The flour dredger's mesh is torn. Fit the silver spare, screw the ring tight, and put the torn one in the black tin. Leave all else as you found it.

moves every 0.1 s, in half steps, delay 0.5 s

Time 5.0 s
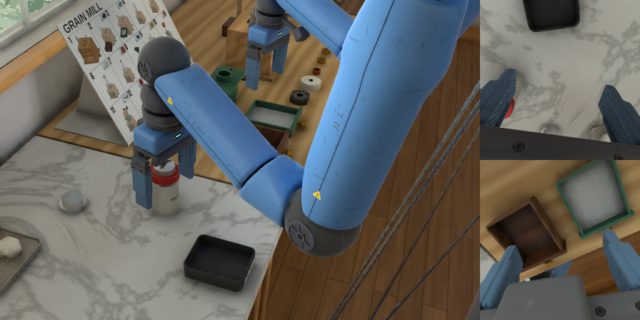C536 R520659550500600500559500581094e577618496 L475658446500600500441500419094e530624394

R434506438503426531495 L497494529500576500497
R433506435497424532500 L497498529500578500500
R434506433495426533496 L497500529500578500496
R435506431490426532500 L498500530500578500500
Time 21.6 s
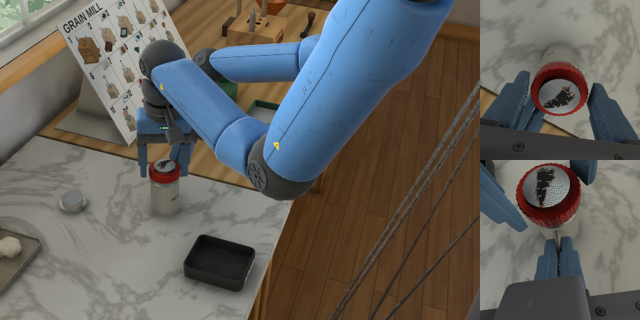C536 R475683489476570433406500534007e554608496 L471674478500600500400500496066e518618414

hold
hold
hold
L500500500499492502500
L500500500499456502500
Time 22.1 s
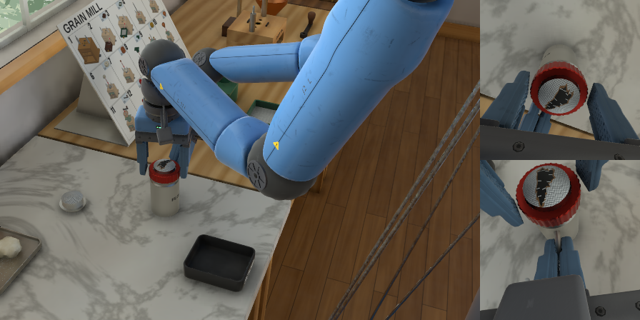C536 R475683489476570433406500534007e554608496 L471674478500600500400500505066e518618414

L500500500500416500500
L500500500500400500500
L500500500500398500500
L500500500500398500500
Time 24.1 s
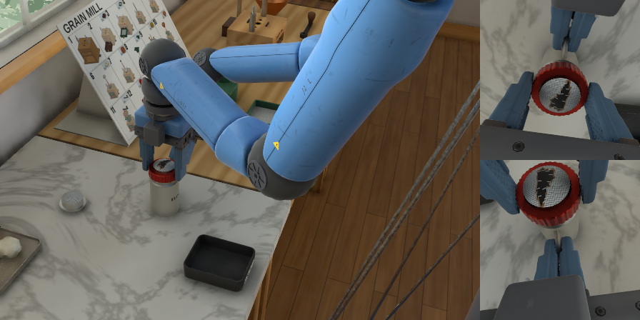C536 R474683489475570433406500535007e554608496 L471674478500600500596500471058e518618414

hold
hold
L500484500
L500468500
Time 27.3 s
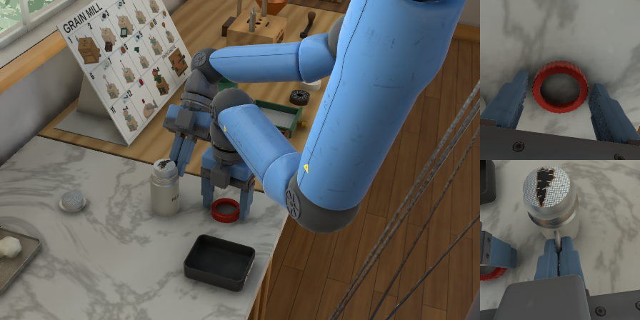C536 R475683489476570433406500534007e554608496 L501693477500600500591500458069e531623403

L438428506
L421442506
L411458507
L411478507499500502500
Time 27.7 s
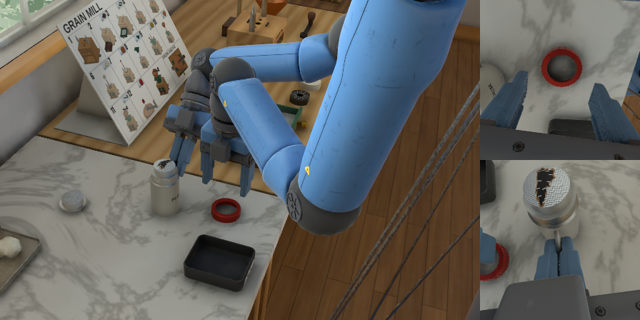C536 R475683489476571433406500534007e554608496 L500677476500600501591500458069e531623403

L421496506
L450514502
L480526501
L494520501
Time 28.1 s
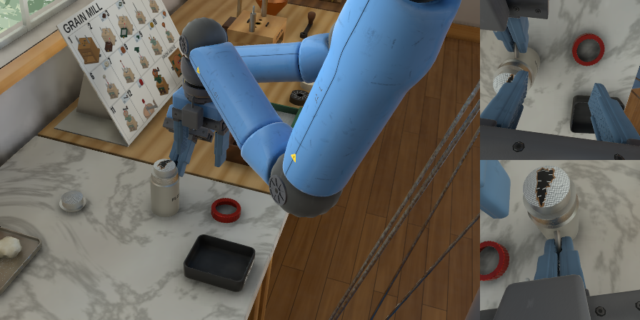C536 R475683489476571433406500534007e554608496 L485662477501600501591500458069e526621409

L500506500
hold
hold
hold
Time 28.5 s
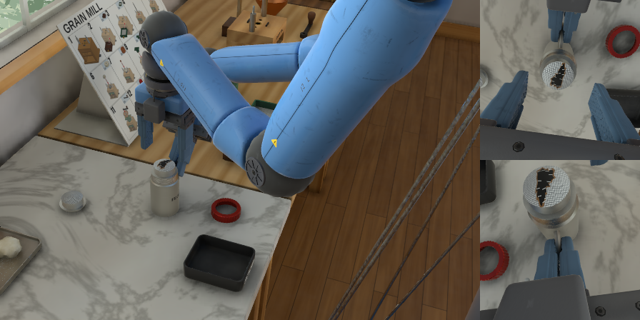C536 R474683489476570433406500534007e554608496 L471663478500600500591500458069e517618415

hold
L503498499
hold
hold
hold
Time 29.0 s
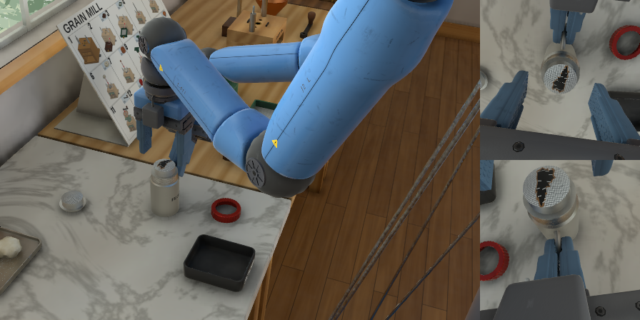C536 R474683489476570433406500534007e554608496 L471664478500600500591500458069e517618414

L500512500500500500488
L498524499500500500484
L498528499
L500524500
L500520500
L500516500
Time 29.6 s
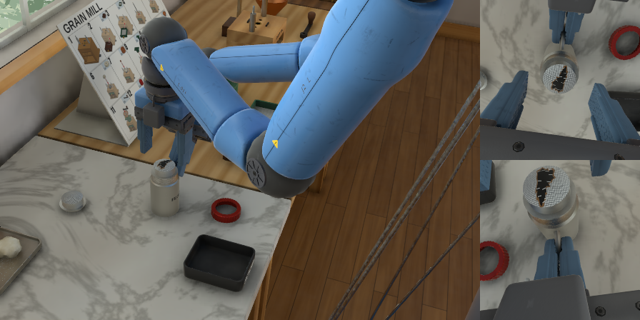C536 R475683489476571433406500534007e554608496 L471664478500600500591500458069e518618414

L501510498
hold
hold
L500498500500500500481
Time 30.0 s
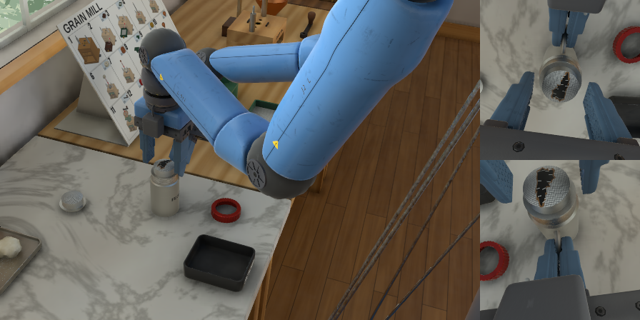C536 R475683489476570433406500534007e554608496 L471670478500600500591500458053e518618414

hold
hold
hold
hold
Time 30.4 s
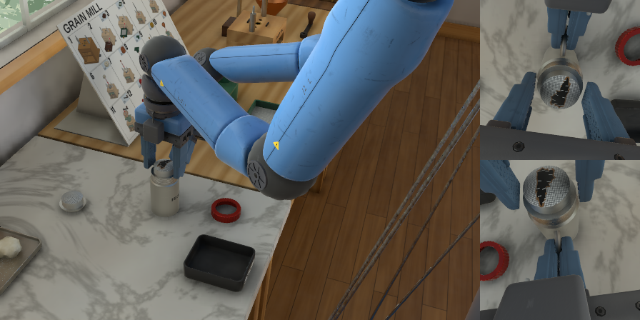C536 R475683489476570433406500534007e554608496 L471672478500600500591500458053e518618414

hold
hold
L502500501500500500495
hold
hold
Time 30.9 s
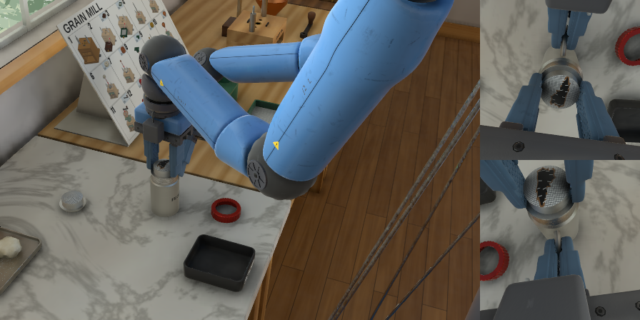C536 R475683489476570433406500534007e554608496 L471672478500600500591500458040e518618414

hold
L500484500
L498466499
L491460492500496500500
L480464484500490500500
L462478471500482500500
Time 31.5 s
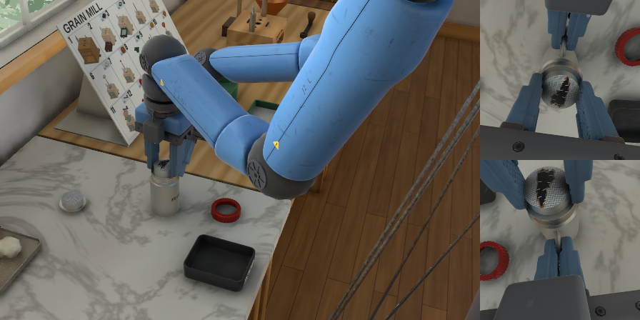C536 R475683489476570433406500534007e554608496 L471672478500600500591500458039e518618414

L446494458500476500500
L435516450500470500500
L428536446500466500500
L436558451500468500500
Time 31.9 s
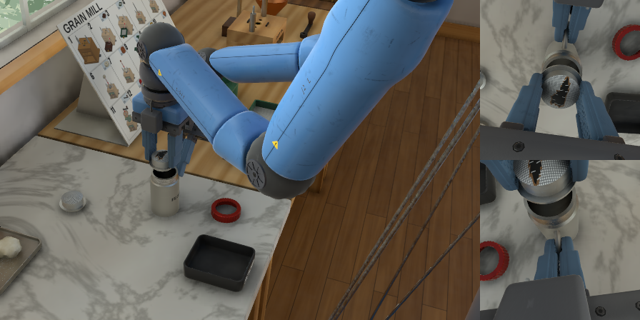C536 R475683489476570433406500534007e554608496 L469665477500600500592500460039e517618414

L450574460499476502500
L471584475499486502500
L488584489501494503500
L497564498501498503500
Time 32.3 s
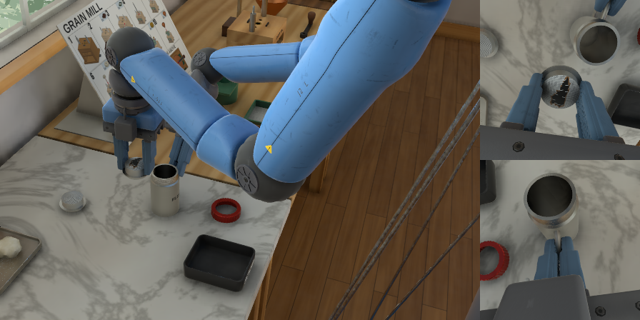C536 R475683489476571433406500534007e554608496 L457666467501600500598500479039e514618412

L500542500
L502528501
L502522501500500500516
hold
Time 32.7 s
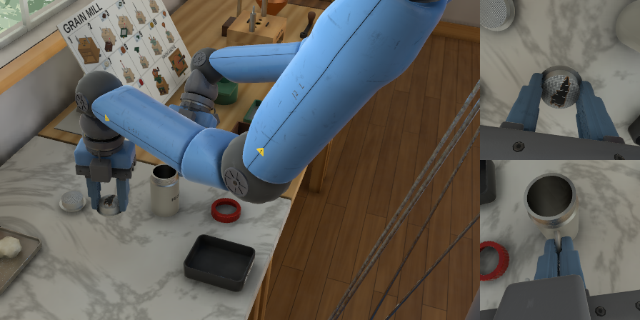C536 R474683489476570433406500534007e554608496 L447683460501600500600499495039e509617410

hold
L501500498
hold
hold
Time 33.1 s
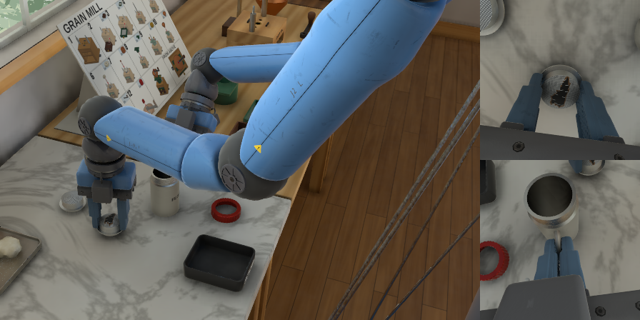C536 R475683489476570433406500534007e554608496 L447693460500600500600500496039e508616411

hold
hold
L502482501
L499464502
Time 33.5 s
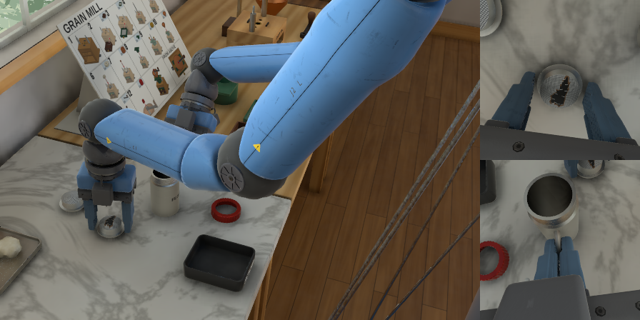C536 R475683489476570433406500534007e554608496 L447694460500600500600500496055e508616411

L494446505503498499500
L484436513508492498508
L458448537522478500500
L432470557532464503514
L424488564534460504500
L425498563533462505500
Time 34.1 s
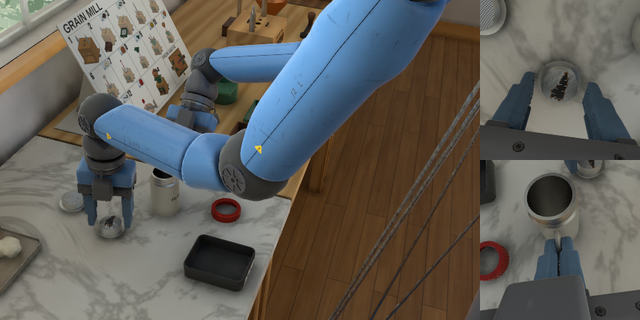C536 R475683489476570433406500534007e554608496 L447690460500600500600500496055e508616410

L445510545525472505500
L469516525515482506500
L486512510
L496502502502498501503
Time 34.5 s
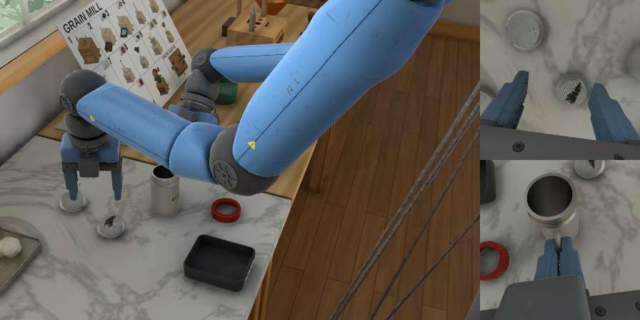C536 R475683488476571434406500534007e554608496 L438679467498599515599500512069e504614412

L500500500
hold
hold
hold
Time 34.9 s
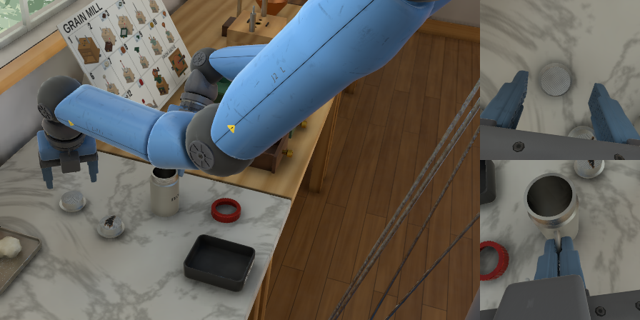C536 R474683489476570433406500534007e554608496 L426681477489594531594500533069e497610414

hold
hold
L500516500502500501484
L501532498502500501481
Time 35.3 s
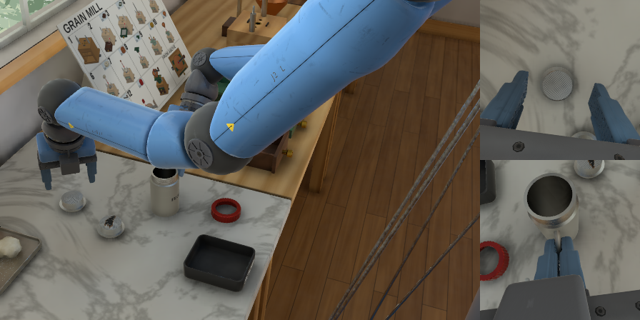C536 R474683489476571433406500534007e554608496 L425681478489594532594500534071e496609415

L501538498500500500500
L500538500
L500530500
L500520500
L501510498
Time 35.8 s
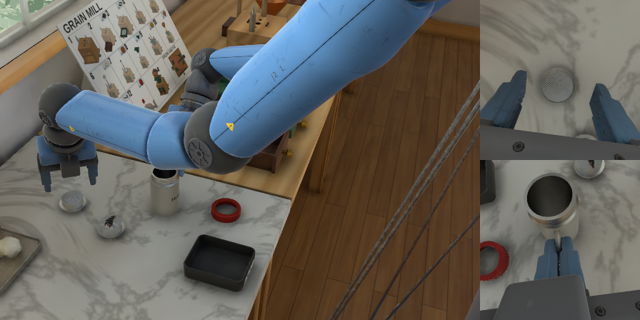C536 R475683489476571433406500534007e554608496 L425684478488594533594500534072e496609415

hold
hold
L500500500500500500480
hold
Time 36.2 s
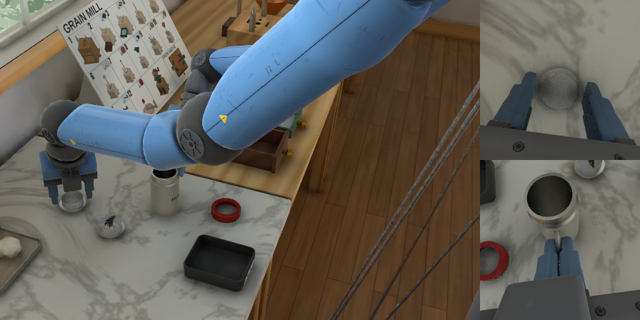C536 R475683489476570433406500534007e554608496 L425691478488594532594500534053e494607417

hold
hold
hold
hold
hold
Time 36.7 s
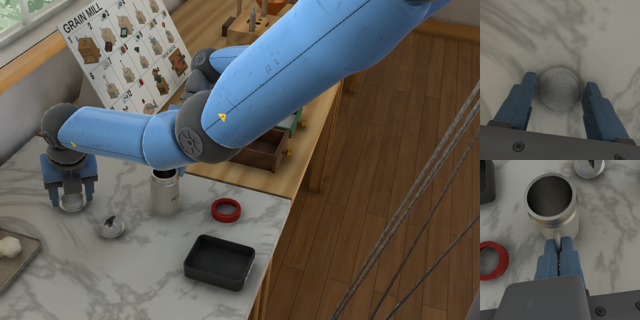C536 R475683489476571433406500534007e554608496 L425692478488594532594500534053e493607417

L501498498500500500494
hold
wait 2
L502484501
L502464501
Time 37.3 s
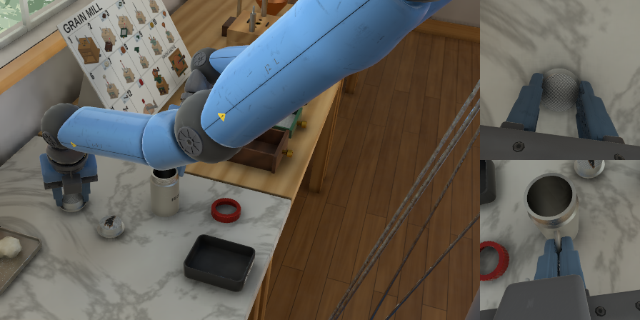C536 R475683489476571433406500534007e554608496 L425692478488594532594500534039e493606417

L502442501
L507424500500502500500
L534420499500506500500
L562424501500510500500
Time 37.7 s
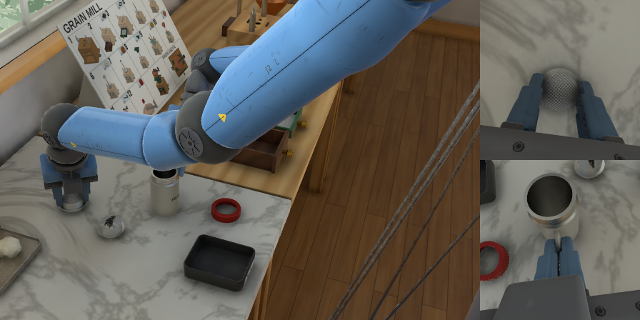C536 R475683489476570433406500534007e554608496 L425692477488594532594500534039e493607417

L585440503498514499500
L600456503499516497500
L605466502501518498500
L607472503500518500500
